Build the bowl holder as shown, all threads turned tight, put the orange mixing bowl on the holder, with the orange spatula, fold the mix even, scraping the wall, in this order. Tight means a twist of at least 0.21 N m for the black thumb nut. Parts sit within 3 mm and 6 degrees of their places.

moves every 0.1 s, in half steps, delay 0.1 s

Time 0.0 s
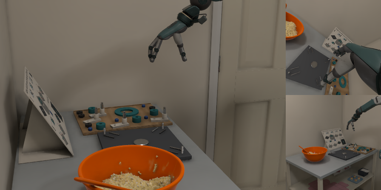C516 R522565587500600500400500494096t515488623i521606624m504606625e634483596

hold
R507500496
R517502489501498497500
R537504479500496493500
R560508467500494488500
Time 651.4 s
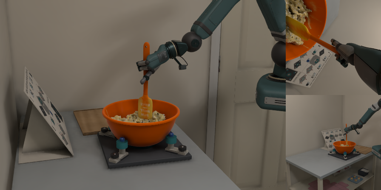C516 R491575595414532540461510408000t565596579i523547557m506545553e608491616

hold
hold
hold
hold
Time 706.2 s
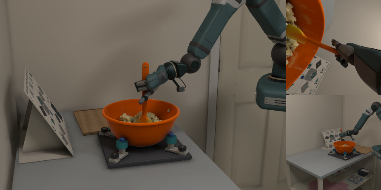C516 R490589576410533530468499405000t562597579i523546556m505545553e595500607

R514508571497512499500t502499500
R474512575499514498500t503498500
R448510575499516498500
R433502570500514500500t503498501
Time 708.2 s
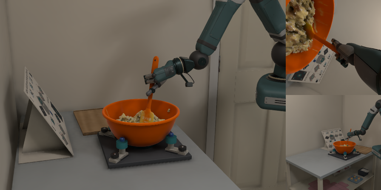C516 R496590602416533543454497411000t564597578i523547557m505544553e600495616

R434512459503494498500
R431510435502490499500
R433502424503488501500
R441492417503488501500
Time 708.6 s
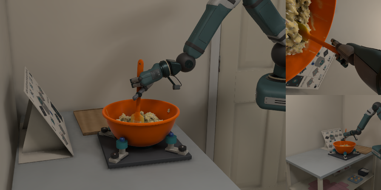C516 R483592594415534540457498410000t565596579i523547556m505545553e593500613

R454486415500488500500
R491488418498488501500
R526492432498488501500
R530494458498492501500
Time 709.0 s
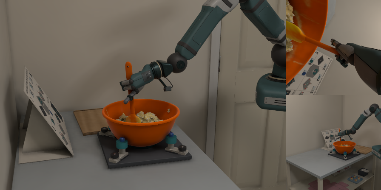C516 R477590578412533533465499406000t565595579i523546556m505545554e589504608

R514498482498496501500
R501502494
hold
hold
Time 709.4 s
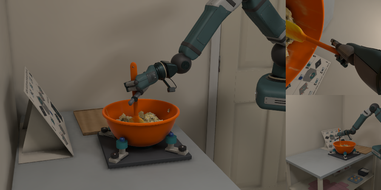C516 R479589574411533530467499405000t565595579i523546556m505545554e591503606

hold
hold
hold
hold
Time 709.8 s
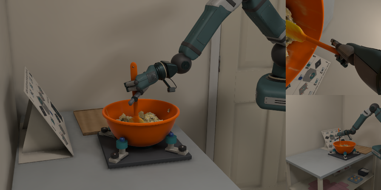C516 R479589574411533530467499405000t565595579i523546556m505545554e591503606

hold
hold
hold
hold
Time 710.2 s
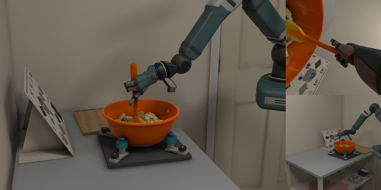C516 R480589574411533530467499405000t565595579i523546556m505545554e591503606

hold
hold
R535500504
R564502512
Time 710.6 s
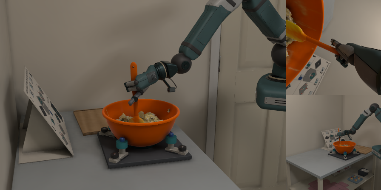C516 R480589574411533530467499405000t565595579i523546556m505545554e591503606

R554506544498504501500
R524512579498512501500
R500512599499518498500
R491506602502518499500
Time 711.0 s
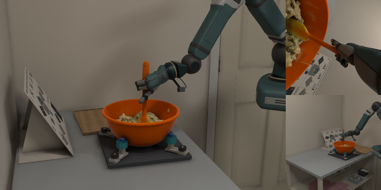C516 R489591587413533536461497408000t564596579i523546556m505545553e595499611

R485496601502518499500
R479490598502518499500
R466488573502514499500
R455492542
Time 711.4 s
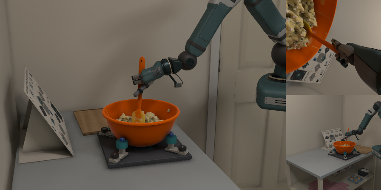C516 R486590605417533545451497413000t563597578i523547557m505544553e594499616

R445498495503500501500
R446502456503494501500
R485508431503488501500
R532510423503486501500
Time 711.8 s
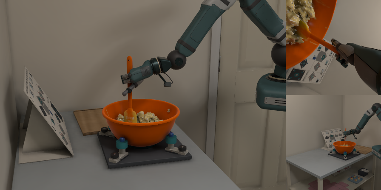C516 R476590600416534543453497412000t565596579i523547556m505545553e589503614

R562508426503484501500
R570502430500484500500i500501499m500501499
R572496438500486500500
R575488453500488500500i500502499m500503499
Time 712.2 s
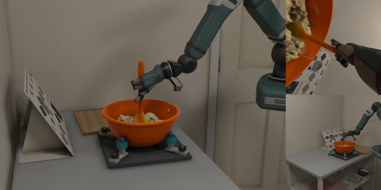C516 R487591587412533535462498408000t565596579i523546556m505545553e593500611

R568490500500496500500
R551496544499506498500
R510504565499512498500
R473506562499514498500
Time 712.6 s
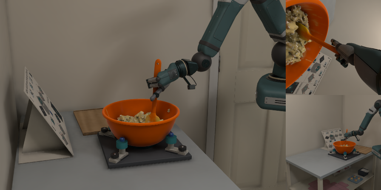C516 R500590589412533535463498407000t565596579i523547557m505545553e601495611

R438510536502510499500
R416510513502506499500
R407504495i500502498
R410496481
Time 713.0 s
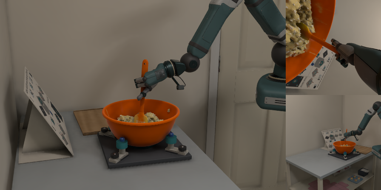C516 R486592595415533540457498410000t565596579i523547557m505545553e594499613

R426488464502496499500
R445486450500494500500
R479488428501490502500
R514494420499486503500
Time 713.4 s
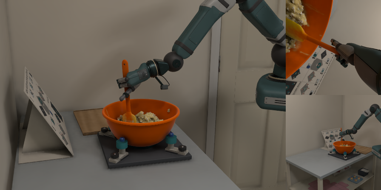C516 R472590587414534538459499409000t565596579i523546556m505545554e588505611

R545502462498492501500
R561508518498500501500
R562510551498504501500
R552510545500504500500
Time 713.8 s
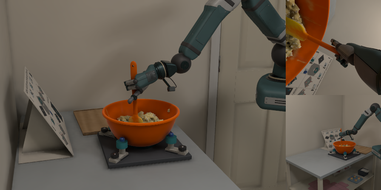C516 R481590583412533535463498407000t565596579i523546556m505545554e591503609

R510504494505498497500
R475498440511488495500
R480492408515482498500
R514488402517478501500
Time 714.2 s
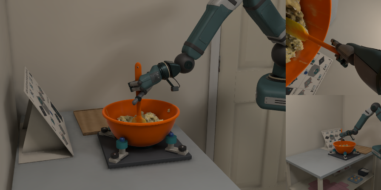C516 R482591579411532533467504406000t565596579i523546556m505545554e592502608

R552482406519476507500
R574484418516476511500
R587486450510480513500
R592486489503488512500
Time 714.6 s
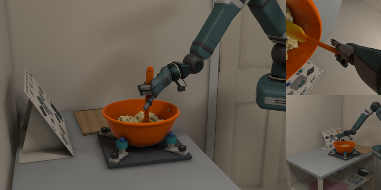C516 R493587561405523521482515403000t565596580i523546556m505545554e597500603

R585488539491500513500
R568492568484508512500
R538496554488508507500
R513500525t499500500
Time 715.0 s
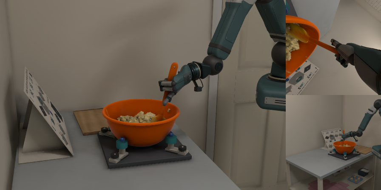C516 R509585569403516520481508402000t565596580i523547557m505545554e604494605

hold
hold
hold
hold
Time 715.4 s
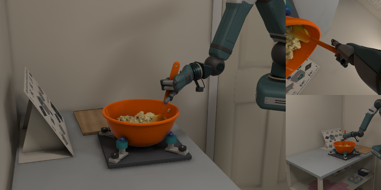C516 R509585570403515521480507402000t564596579i523547557m505545553e605494606

hold
hold
hold
hold
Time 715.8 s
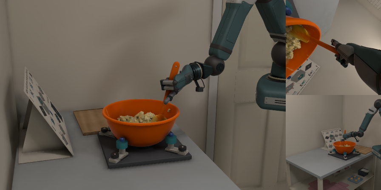C516 R509585570403515521480507402000t564596579i523547557m505545553e605494606

hold
hold
hold
hold
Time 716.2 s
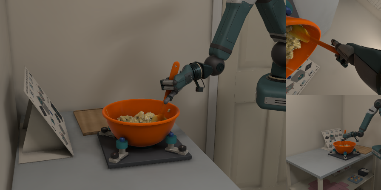C516 R509585570403515521480507402000t564596579i523547557m505545553e605494606

hold
R513500544491508501500
R524500587482518502500
R522502611477522500500
R513502615478524499500t501500501
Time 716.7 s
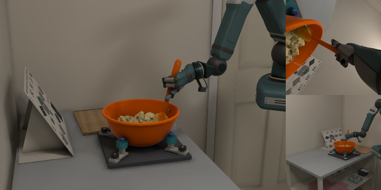C516 R512585581405517527473498404000t564596579i523547557m505545553e605493609

R501504615481526496500
R490506617482528494500
R479506617484528493500
R468508614485528491500
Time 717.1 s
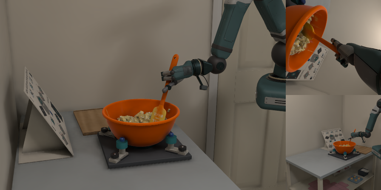C516 R513586604412524540455484412000t566597578i523547557m505544553e604492616

R451510606485526488500
R435512600484524486500
R415512579487520482500
R400512555487514480500
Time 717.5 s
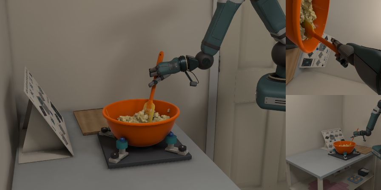C516 R502589624423538551439478424000t566597578i523547557m505544553e601494622

R391510526491508478500t498499502
R388510502495502477500
R391506476502496477500
R396504454506490480500
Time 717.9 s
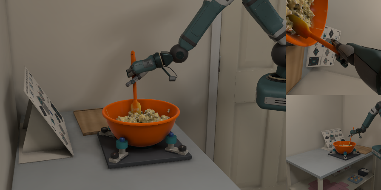C516 R480592628433553552432484429000t565596579i523547557m505545554e593499624

R408500435510486482500
R419498419515482486500
R432498406517478489500
R444498398516476492500
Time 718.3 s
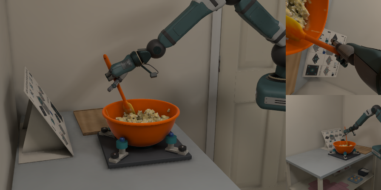C516 R461593615435558550439499421000t565596579i523546556m505545555e584507620

R459496393516476495500
R476496390516474499500
R492494385515474502500
R506494385515474505500
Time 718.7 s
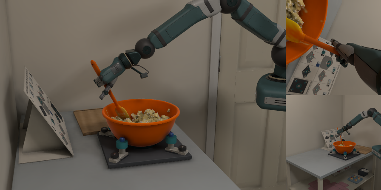C516 R453592593429554545455513412000t565595579i523546556m505545555e578515612

R522496387514472508500
R535494391515472509500
R552494399512474511500
R569494407510476513500
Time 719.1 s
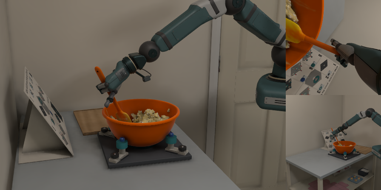C516 R458590570418546535472522407000t565595579i523546556m505545554e580515604

R582494420510476515500
R591494434506478517500
R600492461503482520500
R607492490497488521500
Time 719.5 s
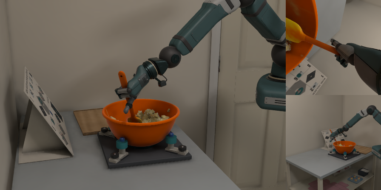C516 R475589554409534523485525404000t565595579i523546556m505545554e588508599

R610492518491494520500
R604494541487500520500
R577500570482508516500
R548504595479516511500
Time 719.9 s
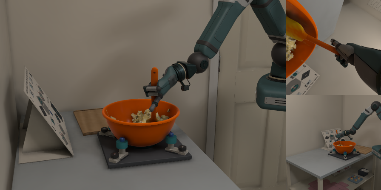C516 R497587558404521518486517403000t565595579i523547556m505545554e599499601

R522508611478522507500
R509512617478524502500
R503512618480526498500
R500508620481526496500
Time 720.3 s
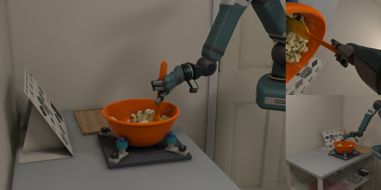C516 R502588580407522528471500404000t564596579i523547556m505545553e600496608

R487506619484528493500
R468508612489526490500
R441508594495522489500
R419506570500518488500
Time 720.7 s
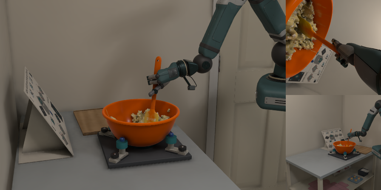C516 R499590602415531542454491412000t563598578i523547557m505544553e599495615

R407504521505506490500
R408504470510496494500
R428502430511488498500
R453500409509484499500
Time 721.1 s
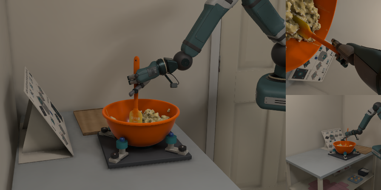C516 R480591604418535545451496413000t564597578i523547557m505545553e592500616

R489500403506482501500
R521500409502484503500
R554500440501488502500
R570500480
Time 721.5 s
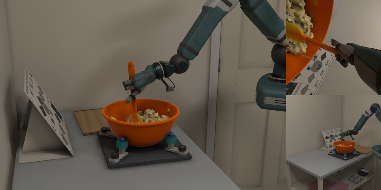C516 R479591586413533536461499408000t565596580i523546556m505545554e589503610

R557498531498502501500
R528492567498510501500
R500466568500512500500
R486438549502510499500
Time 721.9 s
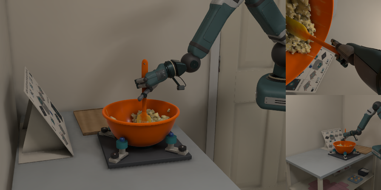C516 R489590593414533539459498409000t564596579i523546556m505545554e595499612

R488414522507502496500
R496412500511498495500
R499442494
R498478497
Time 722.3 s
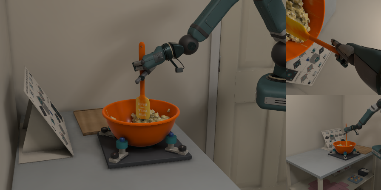C516 R487574596415532541458504409000t565596579i523546556m505545554e604492616

hold
R500500500
R503500501500500500500
R501500494
